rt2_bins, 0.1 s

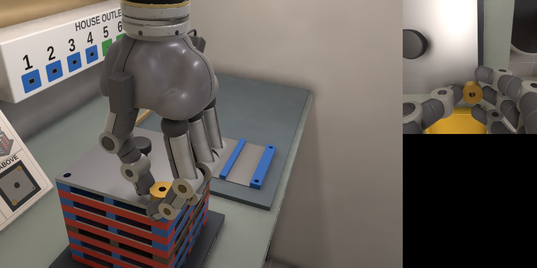R 482 291 204, 0 0 -100, -99 -16 0, 23, tips 0 -21 175, 30 15 177, 0 25 179, -30 13 176. Base. Camera 270 530 462, 47 -72 -51, -82 -57 4

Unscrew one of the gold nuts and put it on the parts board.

0 127 128 130 128 128 128 242 128 128 128 128 129 128 128 128 128 128 128 128 128 128 128
